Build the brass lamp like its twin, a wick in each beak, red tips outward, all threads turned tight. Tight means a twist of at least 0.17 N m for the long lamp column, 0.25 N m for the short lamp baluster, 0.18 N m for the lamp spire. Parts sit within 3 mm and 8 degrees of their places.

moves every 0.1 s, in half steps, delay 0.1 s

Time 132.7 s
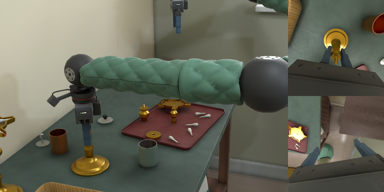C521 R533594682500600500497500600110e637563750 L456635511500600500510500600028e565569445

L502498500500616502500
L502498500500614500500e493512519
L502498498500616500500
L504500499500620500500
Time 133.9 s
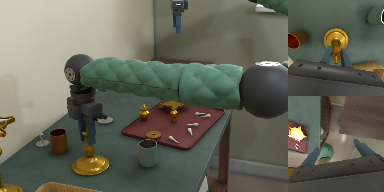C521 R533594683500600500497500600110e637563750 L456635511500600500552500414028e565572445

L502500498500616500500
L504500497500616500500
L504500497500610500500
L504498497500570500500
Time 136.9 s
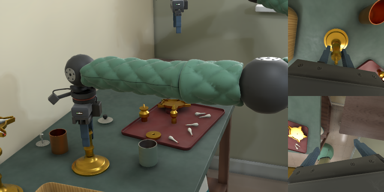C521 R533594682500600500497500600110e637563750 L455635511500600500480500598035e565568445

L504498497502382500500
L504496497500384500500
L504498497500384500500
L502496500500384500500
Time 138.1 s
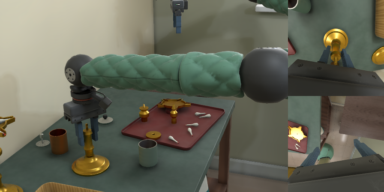C521 R533594682500600500497500600110e637563750 L456635511500600500424500435029e565563446

hold
hold
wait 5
L504498499500546500500
L504498499500592500500
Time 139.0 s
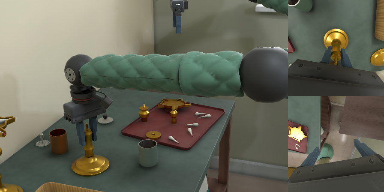C521 R533594682500600500497500600110e637563750 L456635511500600500423500436028e565564446

L502498500500614500500
L502500500500616502500
L502500500500616502500
L502500498500618502500
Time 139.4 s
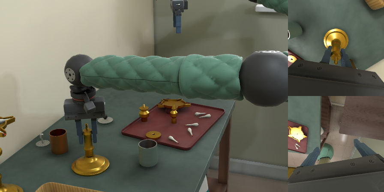C521 R533594682500600500497500600110e637563750 L456635512500600500401500510028e565566446

L502502498500618502500
L502502498500616502500e490514518
L504502497500616502500
L504504499500616502500
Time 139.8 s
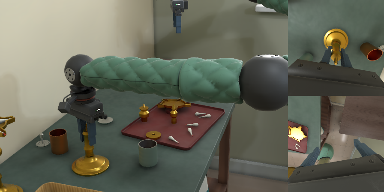C521 R533594682500600500497500600110e637563750 L456635512500600500441500580028e565567446

L502504498500618502500
L502504498500616500500
L502504498500618500500
L502504498500616500500
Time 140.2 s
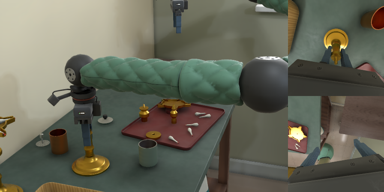C521 R533593683500600500497500600110e637563750 L456635512500600500520500598028e565569446

L504504497500616500500
L504504497500616500500e490514518
L504504497500620500500
L502504498500616500500
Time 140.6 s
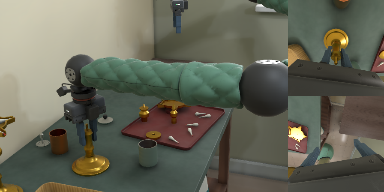C521 R533594682500600500497500600110e637563750 L456635512500600500586500551028e565570445

L502504498500616500500
L502504498500616500500
L502504498500616500500
L502504498500616500500
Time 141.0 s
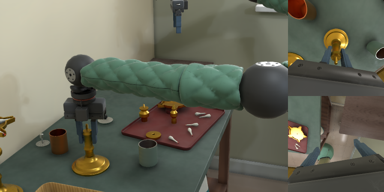C521 R533594682500600500497500600110e637563750 L456635512500600500592500461028e565572445

L502504498500618500500e491512520
L502504498500616500500
L502504498500616500500
L502504498500616500500
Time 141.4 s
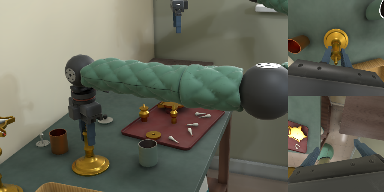C521 R533594682500600500497500600110e637563750 L456635512500600500543500410028e565573445

L502504498500616500500
L502504498500610500500
L502504498500570500500
L502504498500528500500
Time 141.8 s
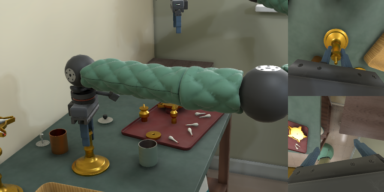C521 R533594682500600500497500600110e637563750 L456636512500600500466500406028e565574445

hold
hold
L502500498500488500510
L502498498500470500507e494500517
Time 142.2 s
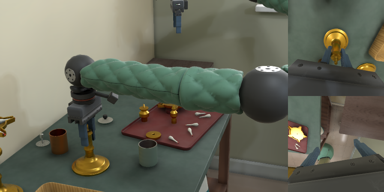C521 R533594682500600500497500600110e637563750 L456636512500600500461500408028e565574445

L502498498500440500500
L502496500500414500500
L504494499500400500500
L504494497500396500500
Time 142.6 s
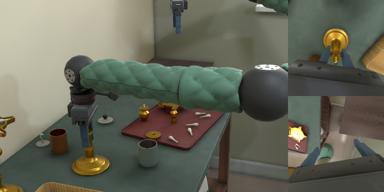C521 R532594682500600500497500600110e637563750 L456636512500600500517500401035e565573445

L504496497500396500500
L502498498500396500500
L502498498500398500500
L502498498500398500500e493500519
